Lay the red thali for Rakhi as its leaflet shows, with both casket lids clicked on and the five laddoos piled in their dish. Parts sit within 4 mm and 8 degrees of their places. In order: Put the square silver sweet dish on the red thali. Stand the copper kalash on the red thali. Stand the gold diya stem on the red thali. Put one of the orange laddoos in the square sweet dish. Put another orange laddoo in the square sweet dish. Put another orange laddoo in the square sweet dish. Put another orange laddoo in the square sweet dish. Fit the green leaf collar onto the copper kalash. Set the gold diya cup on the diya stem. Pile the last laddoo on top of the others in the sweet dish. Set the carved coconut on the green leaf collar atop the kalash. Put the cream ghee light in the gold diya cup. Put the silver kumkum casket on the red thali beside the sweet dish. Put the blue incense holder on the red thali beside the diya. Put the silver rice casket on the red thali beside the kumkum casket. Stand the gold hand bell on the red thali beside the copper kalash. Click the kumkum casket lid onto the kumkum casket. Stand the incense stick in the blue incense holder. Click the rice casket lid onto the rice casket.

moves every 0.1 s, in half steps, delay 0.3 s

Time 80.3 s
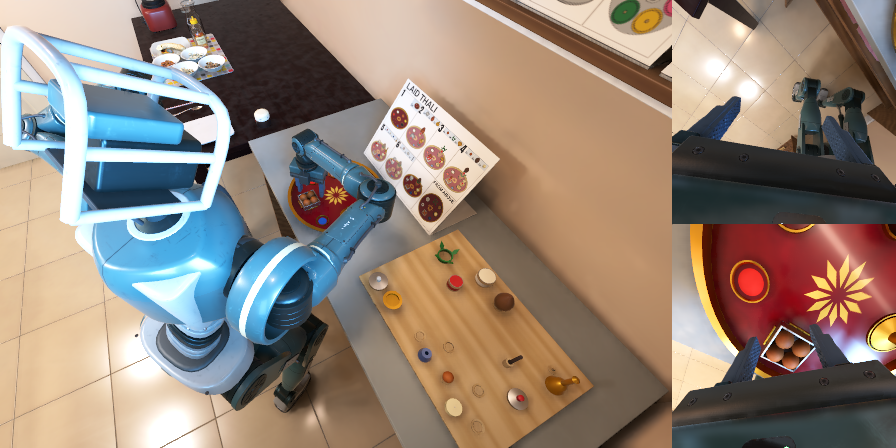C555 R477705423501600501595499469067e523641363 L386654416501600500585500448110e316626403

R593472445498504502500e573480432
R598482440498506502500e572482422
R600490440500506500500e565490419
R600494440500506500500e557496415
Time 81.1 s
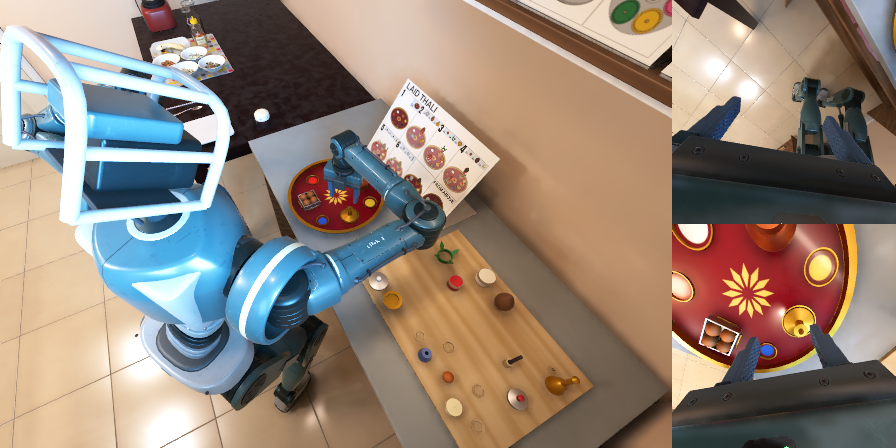C555 R510694404500600501593500463067e548635335 L386654416501600500585500448110e316626403

R600486440500508500500
R600490440498508500500
R600494440498508500500
R602500442500506498500
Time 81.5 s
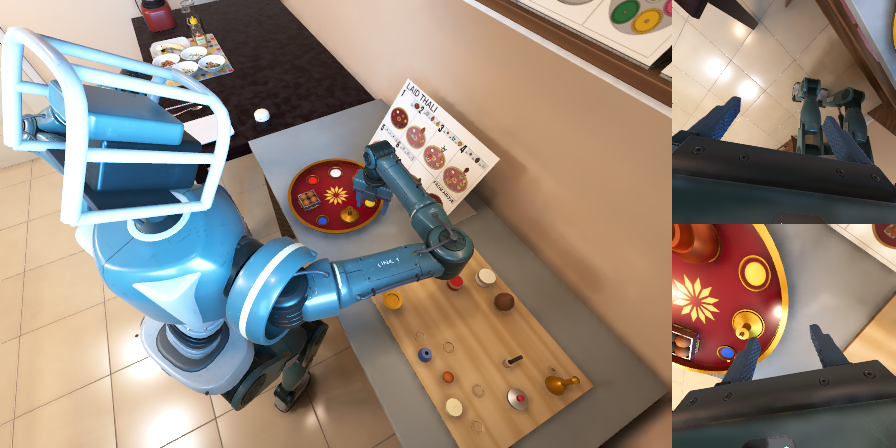C555 R531691392500600501591500458067e554633317 L386654416501600500585500448110e316626403

R602504442500506498500e504494434
R600510442500506500500e502490446
R600514442500506500500
R595520445500506500500
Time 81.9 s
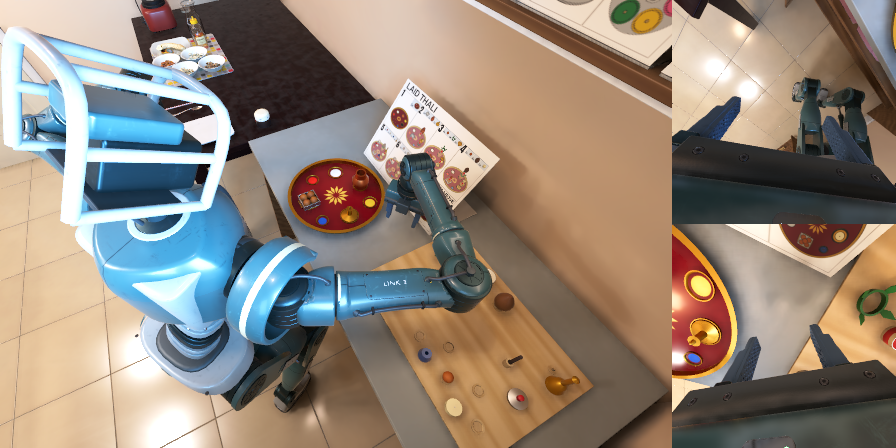C555 R555691378501600500588500453067e556632302 L386654416501600500585500448110e316626403

R586522450
R567524459498504500500
R542524474500502498500
R522520487
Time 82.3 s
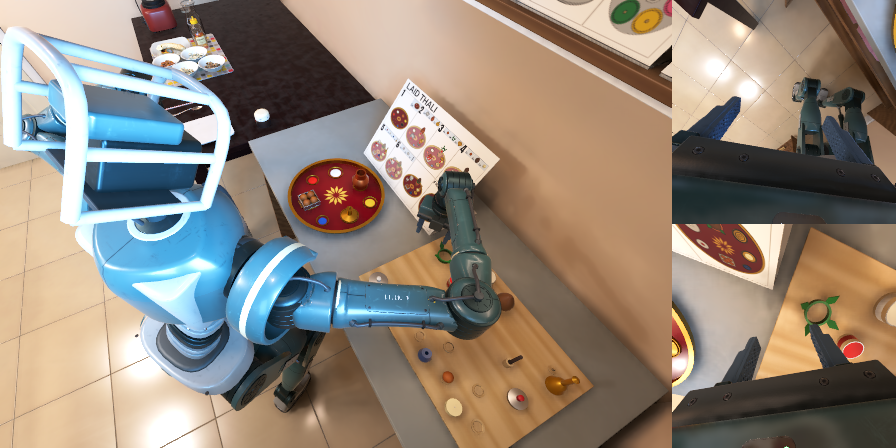C555 R572694368500600500586500450067e556632293 L386654416501600500585500448110e316626403

R509510495
hold
hold
hold
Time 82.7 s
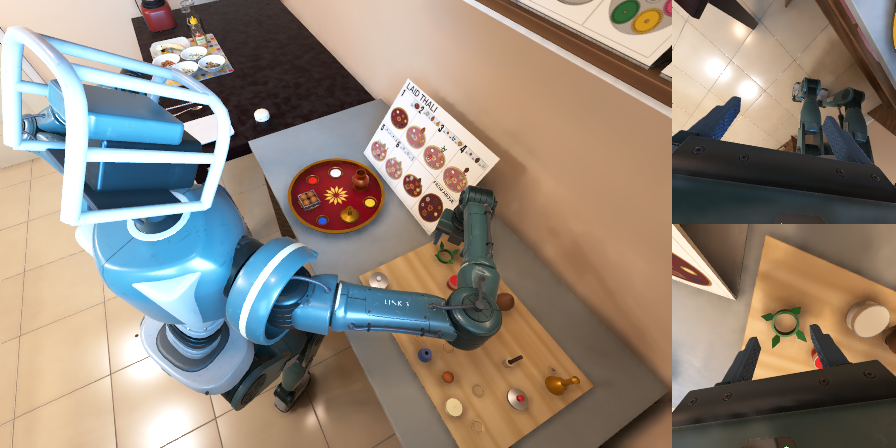C555 R580698363501600500586500449067e556633292 L386654416501600501585500448110e316626403

hold
hold
R498500502
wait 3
R500518500
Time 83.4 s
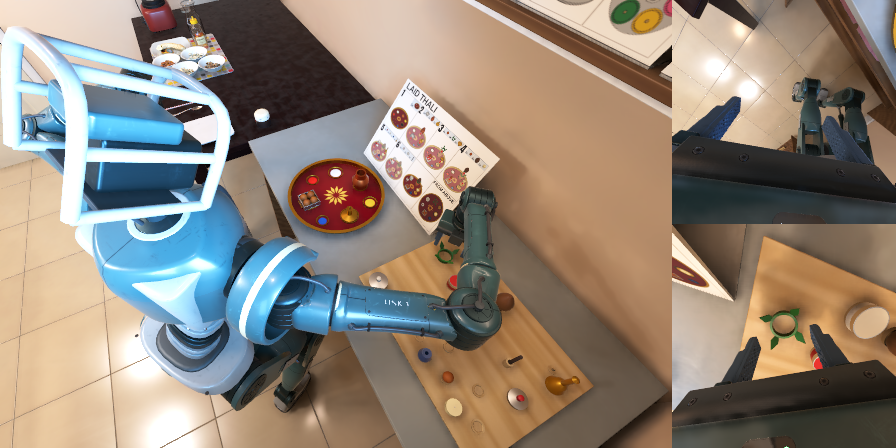C555 R580698363501600500586499449067e556633292 L386654416501600500585500448110e316626403

R500536500
R500546498
R502542500
R502534500
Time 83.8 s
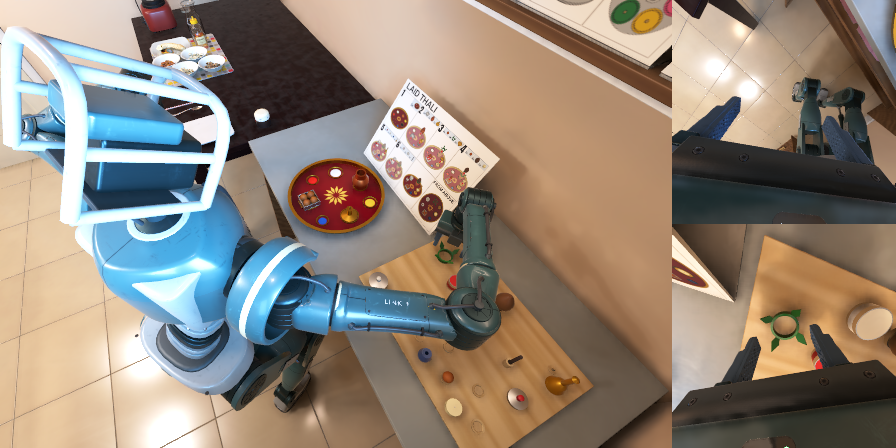C555 R580702363501600500586499449067e556634292 L386654416501600500585500448110e316626403

R500524500
R500512500
hold
hold
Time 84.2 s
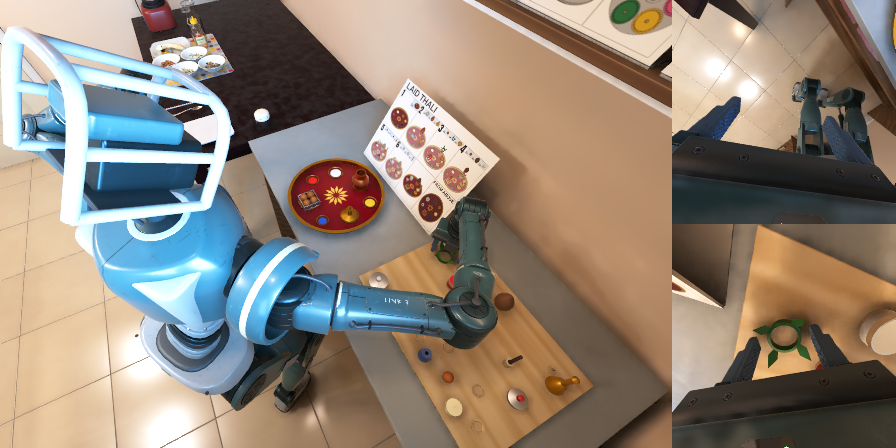C555 R580709363501600500586499449067e555636293 L386654416501600500585500448110e316626403

hold
R500500500498500500473
hold
hold
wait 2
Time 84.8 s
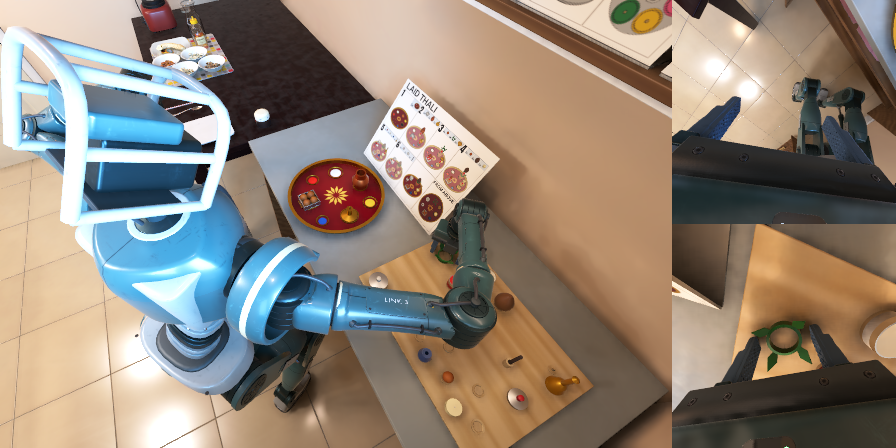C555 R580709363501600499586499449059e555636294 L386654416501600500585500448110e316626403

hold
hold
R500500500500500500495
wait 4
R498478500
R495454503
R485428518502502500500
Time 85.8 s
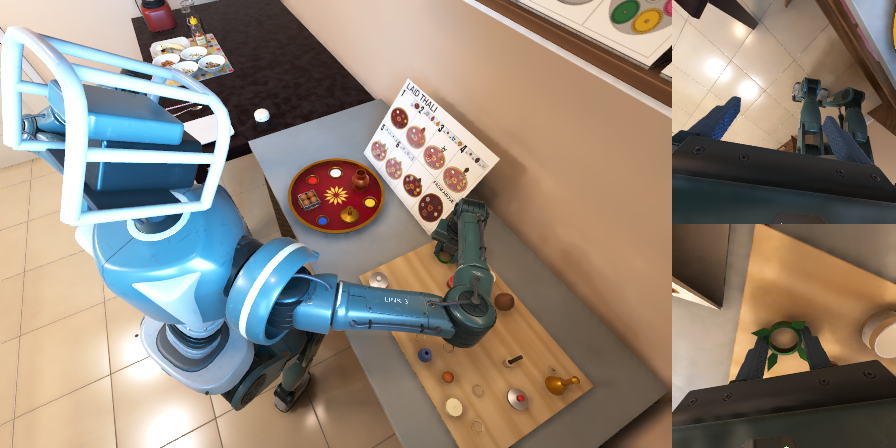C555 R580709363501600499586499449044e556636294 L386654416501600500585500448110e316626403

R471418534500504502500e504472517
R456424554500508500500
R443442568500512500500
R436466577500518500500
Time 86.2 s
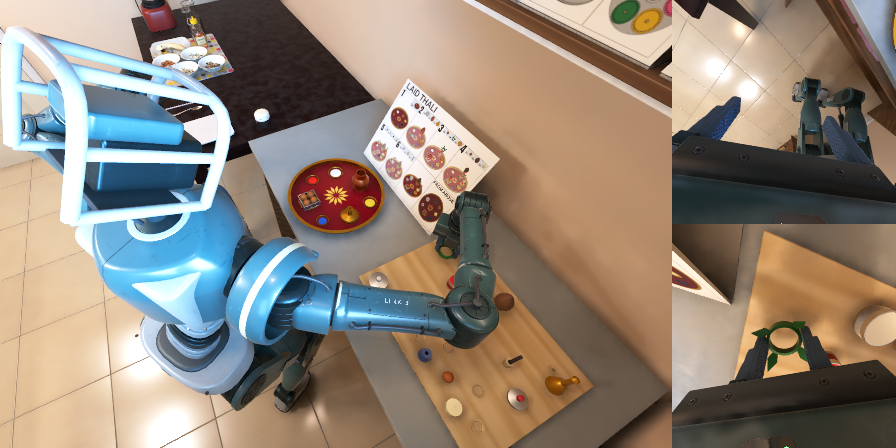C555 R578699365501600500585499448044e556633294 L386654416501600500585500448110e316626403

R433482581500520502500
R431492583500522502500
R429492584500522500500
R429488584500522500500
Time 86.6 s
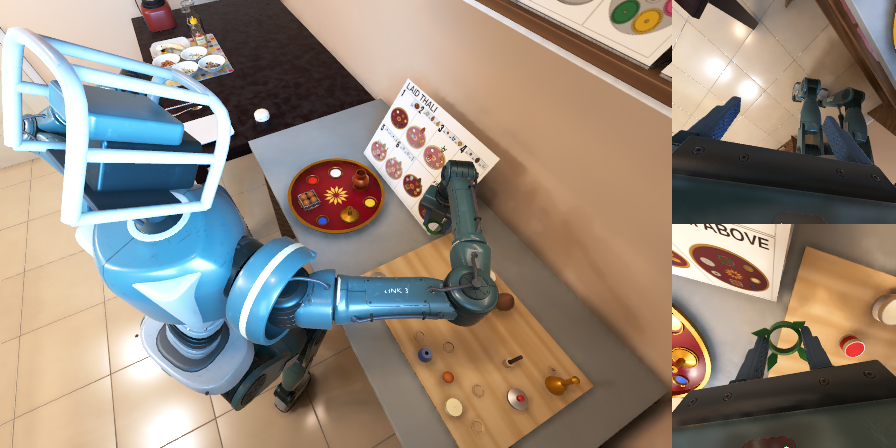C555 R565688382501600500578499438044e556631306 L386654416501600500585500448110e316626403

R431484585500522500500e478492582
R431484585500524500500e473488585 Le497494495
R431486585500524500500e467488584
R431496583500522500500
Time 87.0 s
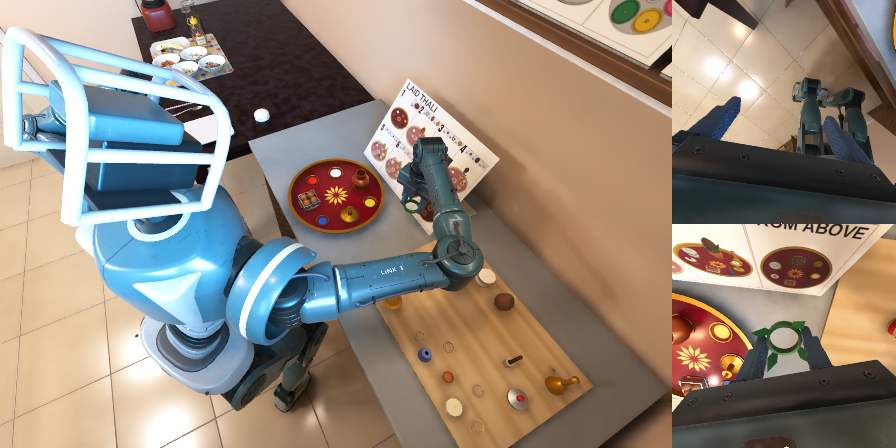C555 R552686397501600500569500428044e553631324 L386654416501600501585500448110e316626403

R431502585502522500500
R431510585502520500500
R433518583502518498500
R438522574500514498500
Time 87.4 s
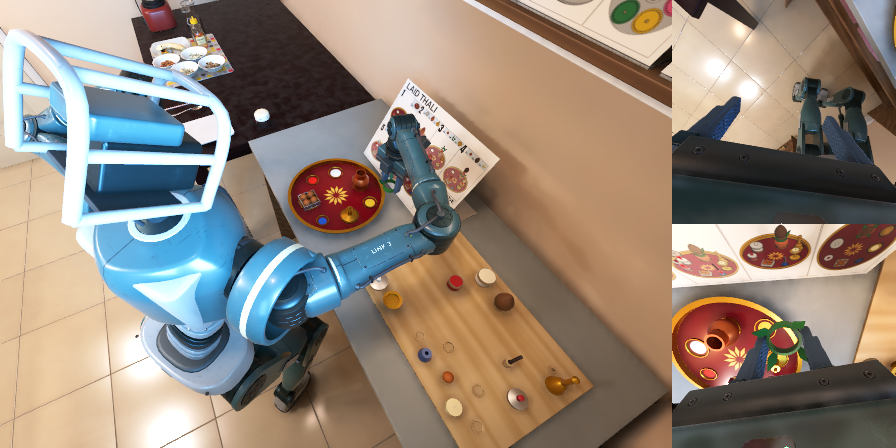C555 R537684415501600499556499417044e544630342 L386654416501600500585500448110e316627403

R448526563500510500500
R465526543
R480524525502502500500
R493514509
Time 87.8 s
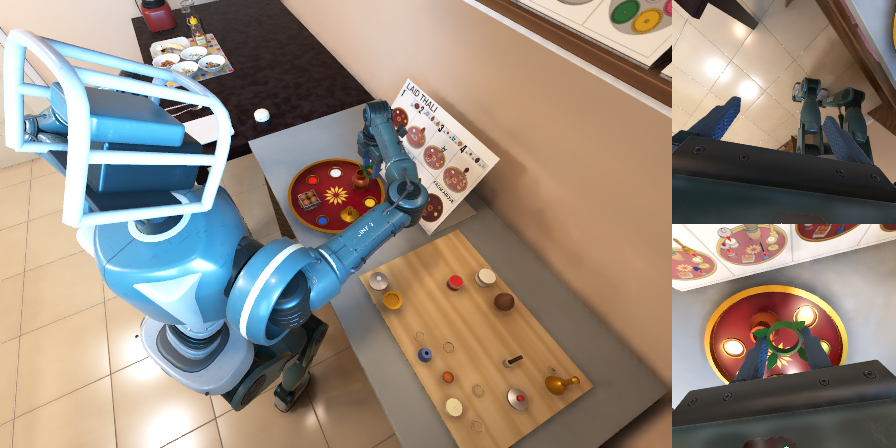C555 R523688431501600500545499411044e531632357 L386654416501600501585500448110e316627403

hold
R500500500
hold
hold
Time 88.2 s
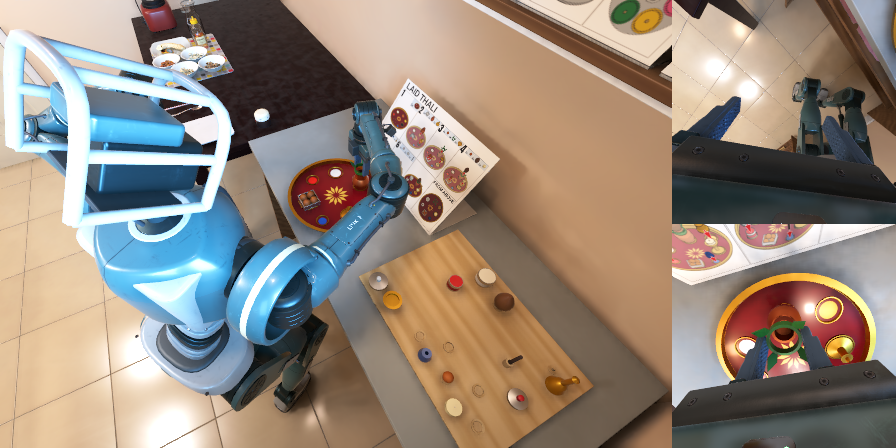C555 R520692435501600500544500410044e528634360 L386654416501600500585500448110e316627403

R500504500
R500510500
R500512500
R500512500
R500512500
R500512500e498500502
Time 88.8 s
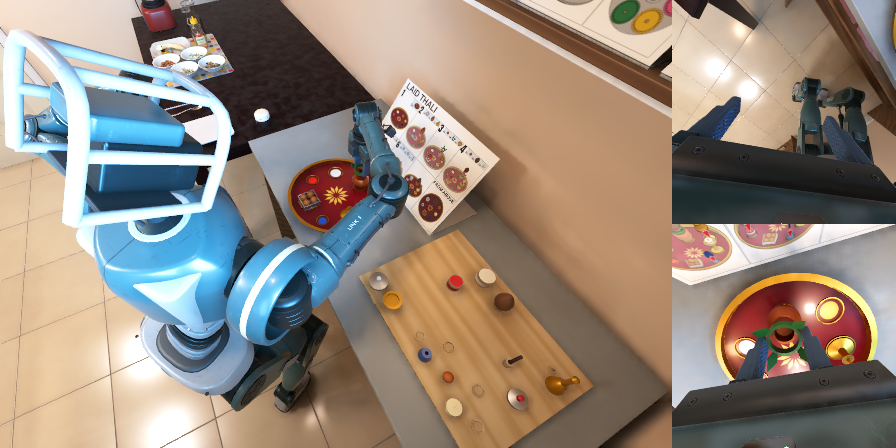C555 R520693435501600500544500410044e528635360 L386654416501600500585500448110e316627403

R500512500e498500502
R500512500
R500514500
R500512500
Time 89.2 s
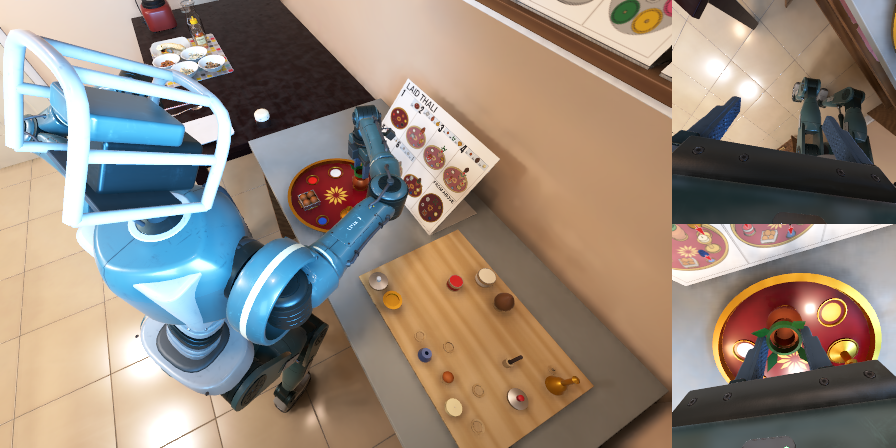C555 R520695436501600500544500410044e527635360 L386654416501600500585500448110e316626403

R500512500
R500512500
R500512500
R500500500
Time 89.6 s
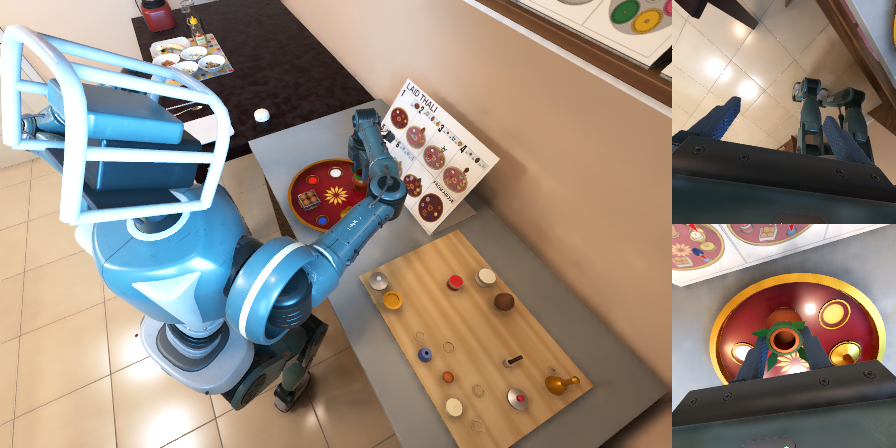C555 R520698435501600500544500410044e527637360 L386654416501600500585500448110e316626403

hold
hold
hold
hold
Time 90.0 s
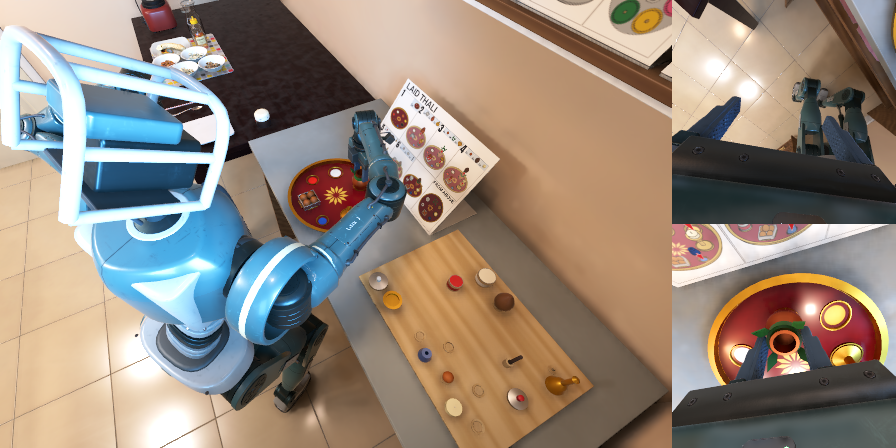C555 R520699436501600500544500410044e527637360 L386654416501600500585500448110e316626403

hold
R500500500500500500530
hold
hold
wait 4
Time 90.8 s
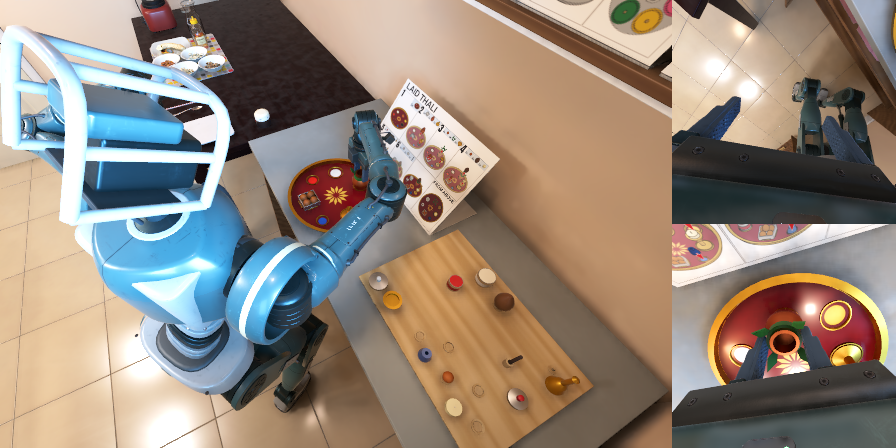C555 R520699436501600500544500410050e527637360 L386654416501600500585500448110e316626403

hold
R500498500
R500482498
R500460498
